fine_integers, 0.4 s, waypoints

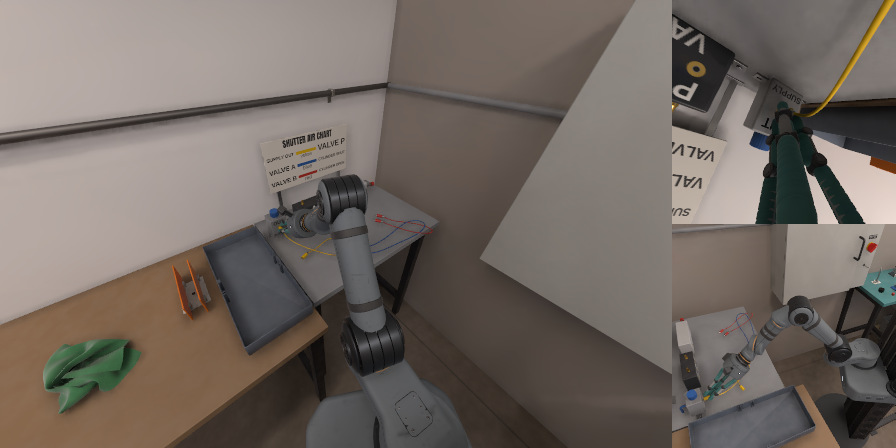R 747 247 60, 64 50 -58, -63 -9 -77, 16. Head -10 40. Camera 22 153 657, 76 -13 -64, -17 -99 0
74714,24723,5965,-18067,12742,-3286,1617,-1708,6908

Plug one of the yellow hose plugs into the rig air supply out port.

75641,25436,6165,-17984,12568,-3368,48,-1735,6918
